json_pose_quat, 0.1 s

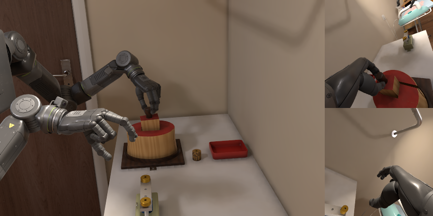R 484 -122 281, 64 0 -77, 77 0 64, 70, tips 15 4 125, 23 89 126, 6 89 125, -10 40 66, -22 39 59. L 445 360 181, 17 -21 -96, -75 61 -27, 17, tips 17 -30 124, 17 -64 125, 5 -58 123, -10 -43 56, -22 -42 50. Base. Camera 743 -854 653, -19 92 -35, 98 18 -6
{"right": {"position": [0.484, -0.122, 0.281], "rotation": [0.242, 0.666, 0.663, 0.241], "gripper": 0.070, "thumb": [0.015, 0.004, 0.125], "index": [0.023, 0.089, 0.126], "middle": [0.006, 0.089, 0.125], "ring": [-0.010, 0.040, 0.066], "little": [-0.022, 0.039, 0.059]}, "left": {"position": [0.445, 0.360, 0.181], "rotation": [0.034, -0.421, 0.897, -0.133], "gripper": 0.017, "thumb": [0.017, -0.030, 0.124], "index": [0.017, -0.064, 0.125], "middle": [0.005, -0.058, 0.123], "ring": [-0.010, -0.043, 0.056], "little": [-0.022, -0.042, 0.050]}, "base": [0.000, 0.000, 0.000]}

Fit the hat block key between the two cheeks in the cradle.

{"right": {"position": [0.483, -0.122, 0.281], "little": [-0.021, 0.039, 0.059]}, "left": {"position": [0.445, 0.361, 0.158], "rotation": [0.035, -0.422, 0.896, -0.134], "gripper": 0.002, "thumb": [0.022, -0.067, 0.106], "index": [0.020, -0.039, 0.115], "middle": [0.006, -0.046, 0.119], "little": [-0.021, -0.042, 0.051]}}
